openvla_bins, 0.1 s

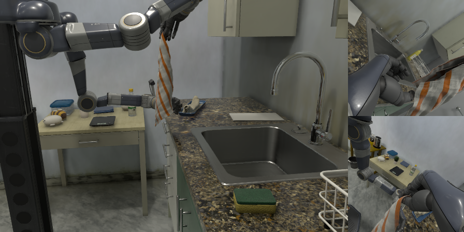R -43 -326 1176, -35 87 35, -38 -47 79, 0, tips 13 47 123, 23 50 126, 2 48 126, -13 47 122, -28 49 109. L -17 -52 1298, 4 21 -98, -100 3 -4, 35, tips 15 -22 125, 21 -72 125, 4 -72 125, -12 -72 122, -28 -74 110. Base. Camera 1334, -1 -96 -27

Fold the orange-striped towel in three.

128 128 128 128 128 128 0 128 128 128 128 128 128 128 128 128 128 128 128 128 128 128 129 129 120 123 126 128 93 128 128 128 128 128 128 128 128 128 128 128 128 128 128 128 128 128 128
